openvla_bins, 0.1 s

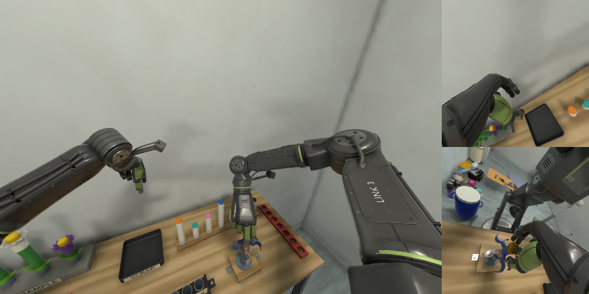R 89 285 503, 2 90 44, 0 44 -90, 37, tips 14 21 124, 24 73 126, 6 73 125, -10 41 64, -22 40 58. L -276 130 509, 0 90 43, 40 40 -83, 36, tips 15 -21 124, 24 -72 125, 6 -73 125, -10 -40 66, -21 -39 60. Base. Camera 670, 0 -90 -44

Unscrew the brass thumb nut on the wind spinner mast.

128 128 127 128 164 145 99 128 128 128 128 128 128 128 128 128 128 128 128 128 128 128 128 128 128 128 128 128 96 128 128 128 128 128 128 128 128 128 128 128 128 128 128 128 128 128 128
